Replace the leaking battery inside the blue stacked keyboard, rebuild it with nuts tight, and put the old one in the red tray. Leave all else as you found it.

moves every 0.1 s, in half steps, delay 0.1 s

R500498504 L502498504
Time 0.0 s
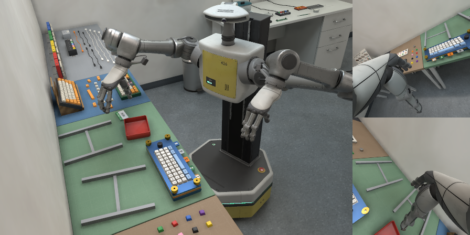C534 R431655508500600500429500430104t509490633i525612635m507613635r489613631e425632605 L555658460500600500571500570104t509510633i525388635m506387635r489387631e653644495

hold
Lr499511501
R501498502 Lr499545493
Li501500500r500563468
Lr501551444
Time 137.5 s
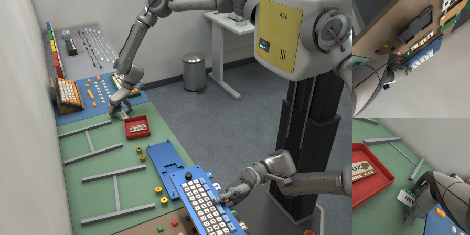C534 R416711569500600500412500453032t514517623i516583624m507547580r489544571e476586604 L514666399419450469546413519032t526414618i533370624m506361631r479369626e607619370

hold
Ri501495500
Rt500499500i501495500
Rt500500501i500498500
Rt500503500i500496499m500500497r500500497
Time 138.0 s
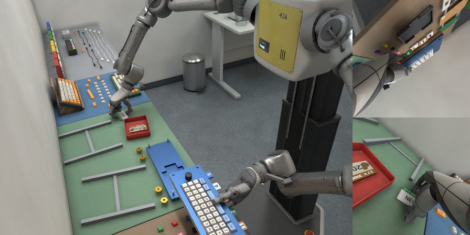C534 R416711569499600500412500453027t515520622i517579623m507547580r489544571e476587604 L514666399419450469546413519032t526414617i533370624m506361631r479369625e607619370

Rt500504500i500497499 Lt506479477
Rt500505499i500495499m500500497r500500497
R504494502t500505499m500500497r500500497 Lt505479478
R504486502 Lt505480478
R504478502m500500497r500500497
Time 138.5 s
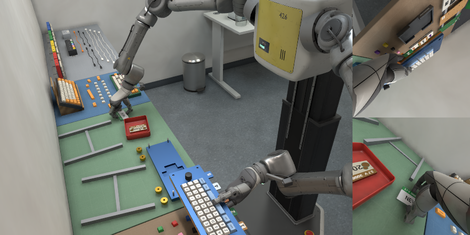C534 R416711569500600500412500453025t515521622i517578623m507547575r489544566e476586604 L514666399419450469546413519032t526414617i533370624m506361631r479369625e607619370

R504476502t500505499m500500497r500501497
R504476502 Lr501509505
R504478502m500500497r500501498 Lt505480479
hold
R502494501 Li497523509
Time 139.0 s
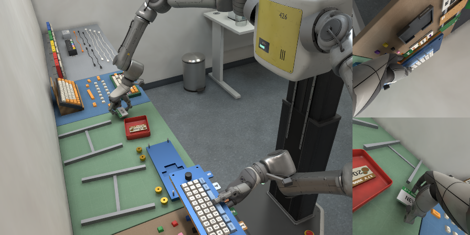C534 R416705569500600500412500453025t515521622i517578623m507547571r489545563e476582605 L514666399419450469546413519032t526414617i533370624m506361631r479369626e607619370

hold
hold
R504498502 Lr502509504
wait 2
R504498500
Lr502508504
hold
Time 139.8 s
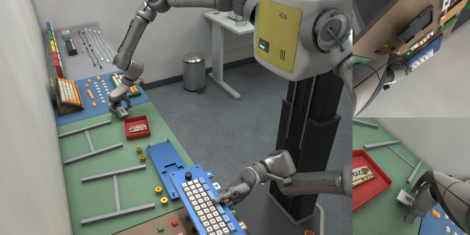C534 R416705569500600500412500453025t515521622i517578623m507547570r489545562e476581605 L514666399419450469546413519032t526414618i533370624m506361631r479370626e607619370

hold
R504490502
R504482502
R505470498 Lr502508503
R509462493 Lt505480479
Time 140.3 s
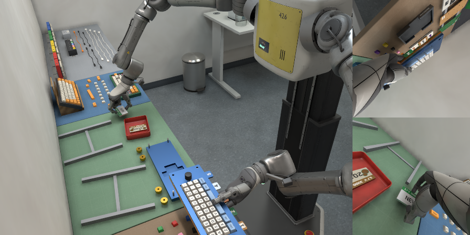C534 R417703569500600500412500453025t515521622i517578623m507547570r489545562e476580605 L514666399419450469546413519032t526414618i533370624m506361631r479369626e607619370

R515458478500502500500 Li498522508
R527462461
R542474440501502503500
R552484422503502503500
R559494414503502503500e496522494 Lr501509505
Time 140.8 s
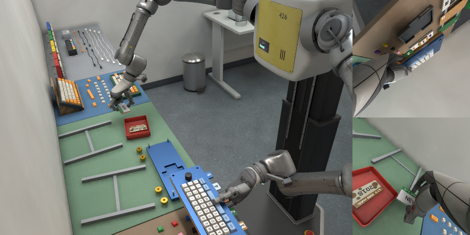C534 R423695559498600501411499455025t515521622i517578623m507547570r489545562e478573608 L514666399419450469546413519032t526414618i533370624m506361631r479369625e607619370

R561496404501502503500
R563498400501502503500
R563498400503502503500
R564500403503502503500
R563498405502504505500
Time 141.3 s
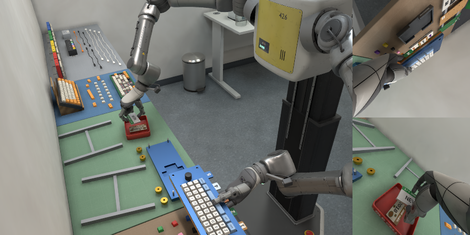C534 R438695535496600503410498457025t515521622i517578623m507547570r489545562e476580604 L514666399419450469546413519032t526414618i533370624m506361631r479369626e607619369

R563498405e478530428
R564498403503502503500e479532415
R562498402503502503500e482534408
R565500406503504503500e486536408
R563498405500504504500e490534403
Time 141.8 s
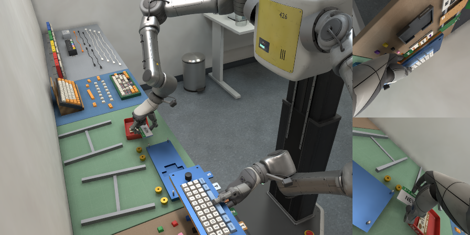C534 R453695510493600506409496459025t515521622i517578623m507547570r489545562e470588586 L514666399419450469546413519032t526414618i533370624m506361631r479369626e607619370

R563498405502502505500e496536399
R561498404503502503500e501534397
R560498406503502503500
R562498407500502504500
R559500410500502504500 Lr501509504
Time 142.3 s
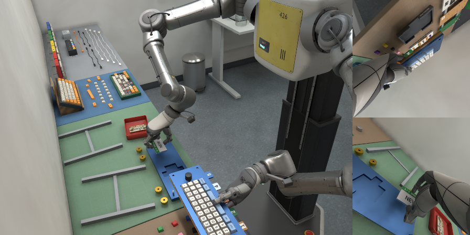C534 R468695485490599508408494461025t515521622i517578623m507547570r489545562e470596561 L514666399419450468546413518032t526414618i533370624m506361631r479369626e607619370

R552504422501502503500
R542510435501502503500
R531518452
R521526465
R514528477
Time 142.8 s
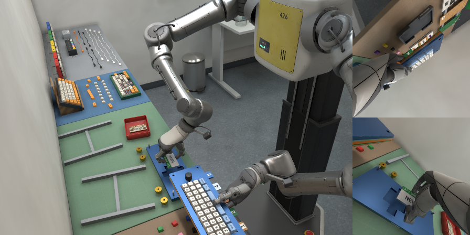C534 R479698466488599510407492463025t515521622i517578623m507547570r489545562e475604540 L514666399419450469546413518032t526414618i533370624m506361631r479369626e607619370

R510524487 Lr502508504
R505516493
R503510497
R503504499
hold
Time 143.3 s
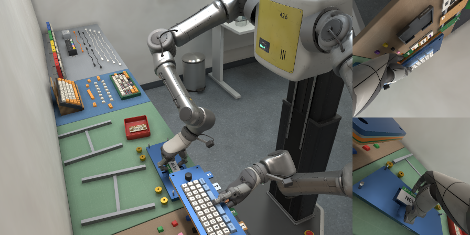C534 R481703463488599510408492463025t515521622i517578623m507547570r489545562e478608535 L514666399419450469546413518032t526414618i533370624m506361631r479369626e607619370

Li497521509
hold
hold
hold
R500498504 Li497522508
R500496506t500505500i501494499m500501499r500501499 Lr501509504
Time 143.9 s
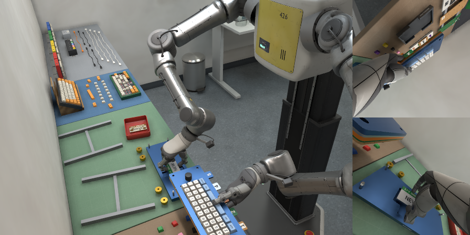C534 R481704463488599509408492463025t515521622i517578623m507547570r489545562e478609535 L514666399419450469546413519032t526414618i533370624m506361631r479369626e607619370

hold
hold
R501498503
hold
R501500503502502501500 Li498521508
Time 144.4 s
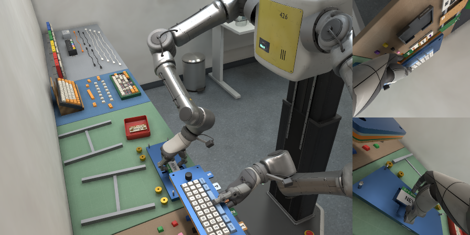C534 R480703463488599509408492463026t515521623i517577623m507548569r489546561e478608535 L514666399419450469546413519032t526414618i533370624m506361631r478370626e607619370

R501504503504504502500 Lr502508503
R502506501
R502506501502502501500
R501506503
R500504504
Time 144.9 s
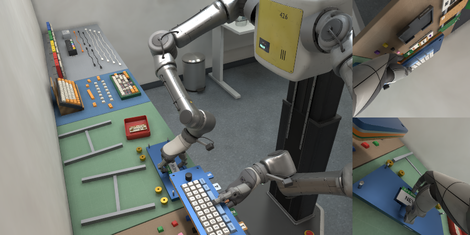C534 R480705463487598512407492465026t515521623i517577623m507548569r489546561e479610534 L514666399419450469546413519032t526414618i533370624m506361631r479369625e607619370

R503502503 Lr501508505
R504500500
R507498499
R508498497
R505500498497500497500
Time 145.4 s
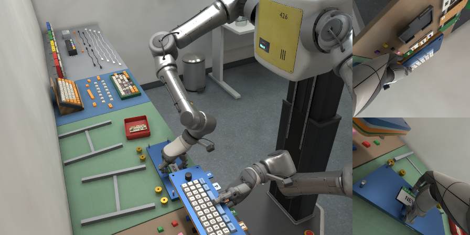C534 R481706463487598512407492465026t515521623i517577623m507548569r489546561e480610533 L514666399419450469546413519032t526414618i533370624m506361631r479369626e607619370

R502502501493500491500
R500504504490500487500
R500504506487500488500t500505499i500495499
R498504506489500491500t500505499i500497499 Li498521507
R498504506490500492500i500497500
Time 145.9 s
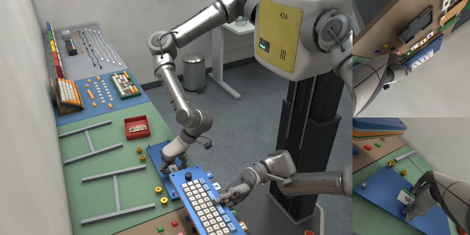C534 R481707462495600505406497465019t516525622i518572622m507548569r489546561e479611537 L514666399419450469546413519032t526414618i533370624m506361631r479369626e607619370

R496504505t500505500i500498500
Rt500505500 Lr502509503
R497502503498502499500t500505500
Rt500505500 Li498521508
Rt500505500 Li497521509
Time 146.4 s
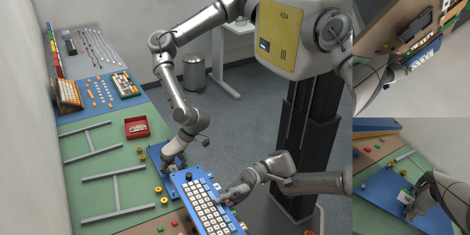C534 R481707462499600502406500465017t516525622i518569622m507548569r489546561e478611540 L514666399419450469546413519031t526413617i533370624m506361631r479369625e607619370

R501498503500500500500t500505500 L501498503500500500500
Rt500505500 L501498503r501509505
Rt500506499i500498500 Li498522509
Rt500506499
Rt500506499
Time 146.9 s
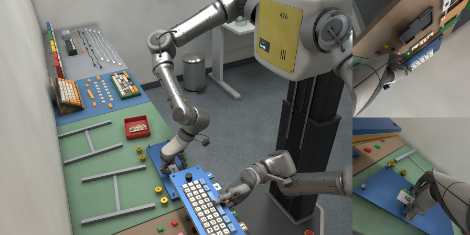C534 R482707462500600502406500465015t516527622i518568622m507548569r489546561e478611540 L514666399419451469545413518032t526413617i533369624m506361631r479369625e607619370

Rt500505500i500498500
Rm500500501r500500501
Rt499497501i499504501m500499503r500499503
R501498503500498500500t498490501i498512502m500500506r500498507 Li498523509
Rt498486501i498516502m500500507r500497508
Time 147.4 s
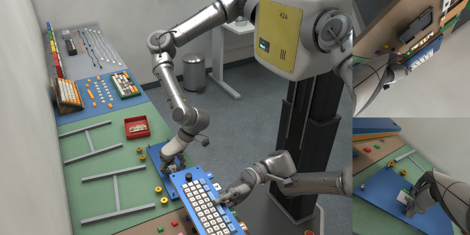C534 R481707462499600502406500465010t517531622i518568622m507548571r489545564e478611540 L514666399419451469545413518032t526413617i533369624m506361631r479369625e607619370

R500498504500500500500t498487501i498514502m500500507r500499506
R500496504i499512501m500499505
R501488503t500497500i500503500 Lr502510505
R503478503t500500501
R503472503t500501500i500498500
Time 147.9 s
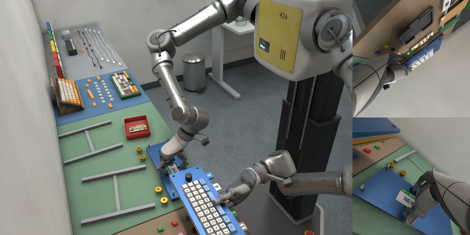C534 R481706462499600502406500465033t514517623i516585624m507547580r489544571e477610540 L514666399419451468545413518032t526413617i533369624m506361631r479369626e607619370

R503468503
R501470503 Li497523509
R501480503
hold
hold
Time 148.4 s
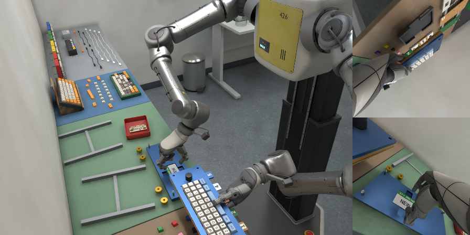C534 R481700462499600502406500465031t514518623i516584624m507547580r489544571e476606541 L514666399419451469545413518032t526414617i533369624m506361631r479369626e607619370

R501496503t500499501i500500501
R500486506498502499500t499496504i500504504 Li498524509
R497474512497508497500t498493507i500507507
R489466532494520489500t498491509i500509509 Lt505480479
R479462556489536480500t498491506i500507506
R465468585482552469500t499494503i500505503
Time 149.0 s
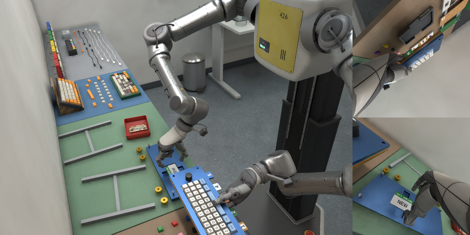C534 R481696464503600499404502471043t512510630i516592632m507547580r489544571e474604544 L514666399419451469545413518032t526414618i533370624m506361631r479369626e607619370

R460478602477564460500i500503501 Lr501510505
R456484612477570456500
R457486614477572456500 L500494504t505480478
R457484614477572456500 L497494512
R458486612477572456500 L493496523501500503500r501509504
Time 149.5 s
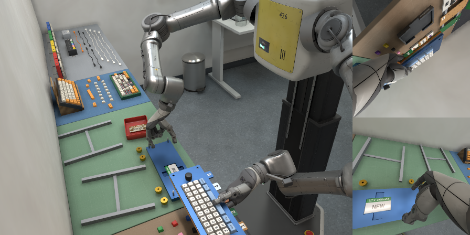C534 R471690488528592473408534522051t511505634i516598635m507547580r489544571e472604577 L514666399419451469545413518032t526414618i533370624m506361631r479369626e607619370

R461488611475572455500 L485498541503500503500
R464490608475572455500 L479498561503500503500
R471494592476568458500 L472500579505500504500i497524509
R477500571479564461500 L468500588505500504500e445558540
R488504545484548470500 L464502593505500504500e437560548
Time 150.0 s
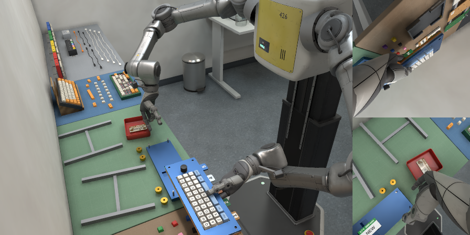C534 R462686513530570435456570556052t511504633i516598635m507547580r489544571e482604609 L510667411419451467546413517032t526414618i533370624m506361631r479369626e602628374

R496504524489532480500 L464502593506500502500t505480479
R501502507495516491500 L464502593507500503500
L466500594507500505500
L467502595507500505500e442552567
L468502593r502508504
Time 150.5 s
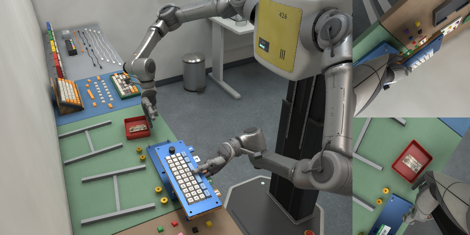C534 R459687519521560423483580558052t511504633i516598635m507547580r489544571e486606616 L500669434420451465548413513032t526414618i533370624m506361631r478370626e588644389

L467502590506500502500i498523508
L468504584507500503500
L472506577508502506500
L476508570507502505500t505480479e462524560
L481512557507502503500e468518552
